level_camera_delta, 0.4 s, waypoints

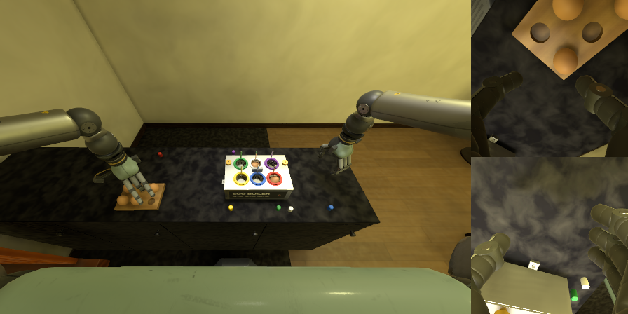R 429 583 428, 2 100 0, 42 -1 -91, 77, tips 0 -49 145, 23 47 147, 0 46 147, -23 47 146. L -402 583 324, 3 100 -4, -64 5 77, 51, tips 0 35 145, 23 -103 129, 0 -34 146, -23 -101 131. Base. Head 0 52. Camera 1613, 0 78 62, 100 0 0

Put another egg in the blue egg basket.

R500500500500500500501t500499500i500500500m500501500r500500500 L443559472499499499501t500500500i500500500m500500500r500497497 B500500500 E500500
